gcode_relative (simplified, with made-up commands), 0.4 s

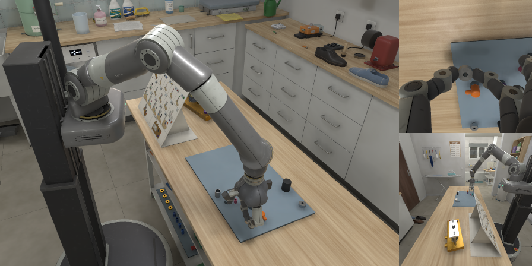R 556 -352 76, 0 0 -100, -14 99 0, 20, tips 0 -23 175, 30 97 175, 0 20 177, -30 101 174. Base. Camera 268 -1061 936, 14 81 -57, 99 -17 0

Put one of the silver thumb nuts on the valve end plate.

G91 G1 X18.2 Y74.6 Z68.7 A0.0 B0.1 C3.4 S5.4
M100 (index) 0.0 -1.7 1.1
M100 (ring) 0.0 -5.0 2.4
